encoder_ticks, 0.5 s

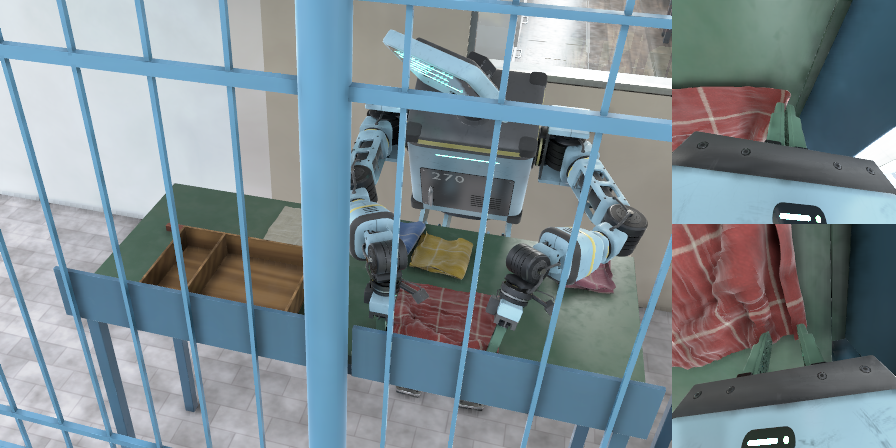R joints 119 4 -77 38 78 -95 -58, 684 -109 36, 0 -1 -100, 100 0 0, 36. L joints 114 29 -78 77 72 -70 135, 699 139 50, 43 -21 -88, 90 0 44, 2. Torso joints 341. Base. Camera 1865 113 1170, -79 -22 -58, -27 96 0
3398,2096,1170,2476,2934,963,1391,36,3350,2375,1157,2923,2862,1254,3589,2,341,0,0,2048

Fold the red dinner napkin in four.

3404,2013,1168,2291,2921,1001,1295,39,3350,2376,1157,2923,2862,1255,3589,0,341,0,0,2048
